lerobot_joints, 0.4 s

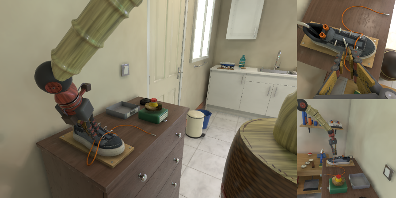R joints -4 20 59 56 -39 53 -59, 668 -96 113, 2 -50 -87, -100 2 -4, 12. Torso joints 418. Base. Camera 354 389 440, 18 -92 -33, -98 -20 1
{"j1.pos": -3.8, "j2.pos": 19.6, "j3.pos": 58.6, "j4.pos": 56.0, "j5.pos": -38.6, "j6.pos": 53.4, "j7.pos": -58.6, "grip.pos": 9, "t1.pos": 418.1, "forward.pos": 0.0, "left.pos": 0.0, "turn_left.pos": 0.0}

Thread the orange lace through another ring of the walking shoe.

{"j1.pos": 1.4, "j2.pos": 27.6, "j3.pos": 49.6, "j4.pos": 48.7, "j5.pos": -21.0, "j6.pos": 66.7, "j7.pos": -49.8, "grip.pos": 9, "t1.pos": 418.1, "forward.pos": -0.2, "left.pos": 0.0, "turn_left.pos": 0.0}
